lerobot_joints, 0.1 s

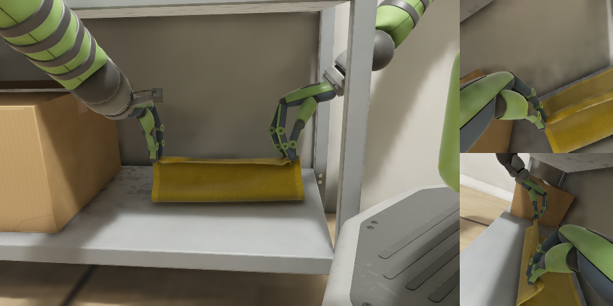R joints 32 66 25 117 -17 -23 -46, 556 -85 252, 2 28 -96, 80 57 18, 0, tips 14 32 146, 22 39 143, 6 47 144. L joints 37 80 41 83 -45 2 -37, 747 122 250, 16 -28 -95, -72 62 -31, 0, tips 14 -33 146, 23 -46 143, 6 -48 144. Torso joints 33. Camera 46 469 498, 75 -58 -31, -62 -78 -3
{"right_j1.pos": 31.6, "right_j2.pos": 65.6, "right_j3.pos": 25.2, "right_j4.pos": 117.2, "right_j5.pos": -16.8, "right_j6.pos": -22.6, "right_j7.pos": -46.3, "right_grip.pos": 0, "right_thumb_x.pos": 14.0, "right_thumb_y.pos": 31.7, "right_thumb_z.pos": 146.1, "right_index_x.pos": 22.1, "right_index_y.pos": 39.4, "right_index_z.pos": 143.4, "right_middle_x.pos": 5.7, "right_middle_y.pos": 47.3, "right_middle_z.pos": 144.4, "left_j1.pos": 37.1, "left_j2.pos": 79.7, "left_j3.pos": 41.2, "left_j4.pos": 82.9, "left_j5.pos": -44.8, "left_j6.pos": 2.2, "left_j7.pos": -36.9, "left_grip.pos": 0, "left_thumb_x.pos": 14.4, "left_thumb_y.pos": -32.7, "left_thumb_z.pos": 146.3, "left_index_x.pos": 23.3, "left_index_y.pos": -46.4, "left_index_z.pos": 143.4, "left_middle_x.pos": 5.6, "left_middle_y.pos": -48.3, "left_middle_z.pos": 144.4, "t1.pos": 33.4}

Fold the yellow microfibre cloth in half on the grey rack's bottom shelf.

{"right_j1.pos": 32.6, "right_j2.pos": 64.2, "right_j3.pos": 24.1, "right_j4.pos": 115.1, "right_j5.pos": -17.7, "right_j6.pos": -24.6, "right_j7.pos": -47.0, "right_grip.pos": 0, "right_thumb_x.pos": 16.2, "right_thumb_y.pos": 45.9, "right_thumb_z.pos": 145.2, "right_index_x.pos": 19.7, "right_index_y.pos": 31.8, "right_index_z.pos": 139.4, "right_middle_x.pos": 5.4, "right_middle_y.pos": 40.1, "right_middle_z.pos": 141.0, "left_j1.pos": 34.7, "left_j2.pos": 85.8, "left_j3.pos": 45.3, "left_j4.pos": 75.4, "left_j5.pos": -45.4, "left_j6.pos": 2.0, "left_j7.pos": -38.1, "left_grip.pos": 0, "left_thumb_x.pos": 16.2, "left_thumb_y.pos": -48.0, "left_thumb_z.pos": 145.2, "left_index_x.pos": 21.3, "left_index_y.pos": -38.9, "left_index_z.pos": 139.9, "left_middle_x.pos": 5.4, "left_middle_y.pos": -43.0, "left_middle_z.pos": 141.4, "t1.pos": 33.3}
